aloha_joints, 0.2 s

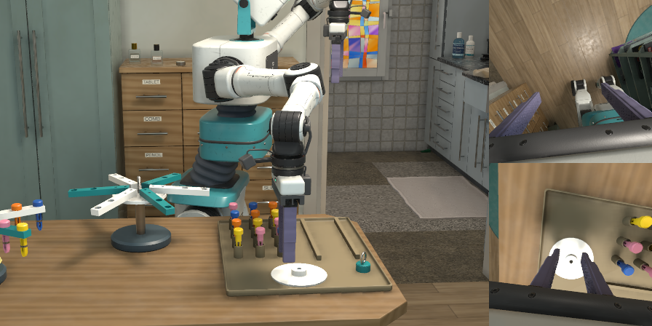R joints 98 35 99 60 77 81 70, 298 -733 62, 0 -1 -100, -29 96 -1, 45. L joints 139 48 -101 117 130 -98 69, 320 190 292, 0 0 -100, 0 -100 0, 128. Torso joints 356. Base. Camera 495 -2139 620, -19 95 -25, 98 20 0
[2.423, 0.842, -1.770, 2.045, 2.272, -1.716, 1.198, 1.00, 1.707, 0.604, 1.733, 1.040, 1.352, 1.418, 1.228, 0.35, 0.356, 0.000, 0.000, 0.000]

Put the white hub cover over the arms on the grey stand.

[2.424, 0.842, -1.770, 2.046, 2.272, -1.716, 1.199, 1.00, 1.697, 0.566, 1.744, 1.036, 1.356, 1.417, 1.271, 0.35, 0.356, 0.000, 0.000, 0.000]
